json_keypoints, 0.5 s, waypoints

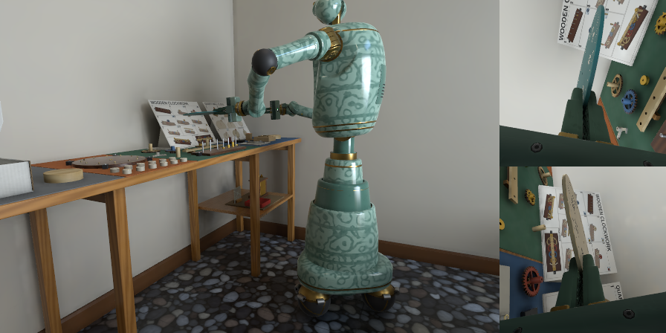R 511 -155 999, 81 58 -6, 5 3 100, 3. L 549 272 997, 100 -5 -8, -8 1 -100, 3. Base. Camera -221 1569 983, 42 -89 -17, -91 -42 -2
{"right": {"points": [413.8, -224.9, 1006.1, 510.3, -155.2, 987.5, 511.6, -154.6, 1010.8]}, "left": {"points": [429.8, 278.0, 1007.1, 548.3, 272.5, 985.6, 550.2, 272.3, 1008.9]}, "base": [0.0, 0.0, 0.000]}

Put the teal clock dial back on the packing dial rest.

{"right": {"points": [413.8, -224.4, 1006.2, 510.4, -154.6, 989.5, 511.5, -154.1, 1009.5]}, "left": {"points": [430.2, 278.1, 1006.4, 548.9, 272.6, 987.0, 550.5, 272.4, 1006.9]}, "base": [29.8, 140.4, 0.038]}
